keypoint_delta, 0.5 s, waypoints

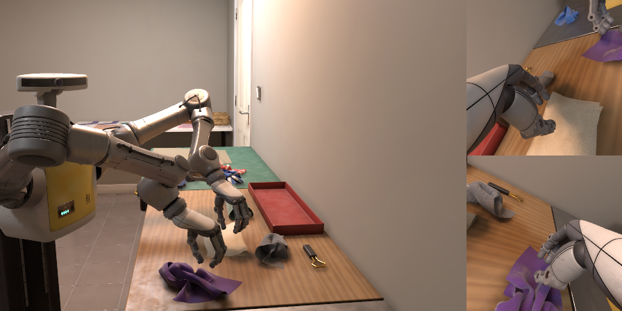R -64 497 1036, 10 99 5, 97 -8 -23, 22, tips 15 31 135, 25 70 135, 7 70 135, -11 70 131. L -7 499 1263, 4 100 -8, -80 8 60, 38, tips 14 -24 134, 25 -78 135, 7 -78 135, -11 -79 132. Base. Camera 571, 0 21 98, 100 -1 0

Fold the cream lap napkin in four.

R500500500496500501505500499t500500500 L489506541515497536465503488t500500500i500500500m500500500r500500500 B500500500
